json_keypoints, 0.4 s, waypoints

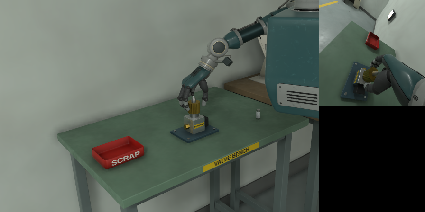R 461 -227 115, -1 -1 -100, 59 81 -1, 54, tips 15 12 124, 23 81 125, 6 81 126, -10 40 66, -22 39 59. Base. Camera -107 854 604, 52 -77 -37, -84 -54 -6
{"arm": {"points": [462.0, -226.5, 234.6, 439.6, -257.3, 115.0, 482.9, -197.3, 114.3], "thumb": [15.3, 12.4, 124.3], "index": [23.3, 81.2, 125.2], "middle": [6.1, 81.3, 125.6], "ring": [-9.8, 40.3, 65.9], "little": [-21.7, 38.8, 59.5]}, "base": [0.0, 0.0, 0.000]}

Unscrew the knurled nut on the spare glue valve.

{"arm": {"points": [463.0, -225.0, 234.6, 428.0, -240.3, 115.0, 495.5, -209.9, 114.2], "thumb": [15.3, 12.3, 124.3], "index": [23.3, 81.4, 125.2], "middle": [6.1, 81.5, 125.7], "ring": [-9.8, 40.4, 65.9], "little": [-21.6, 38.7, 59.5]}, "base": [0.0, -0.1, 0.000]}
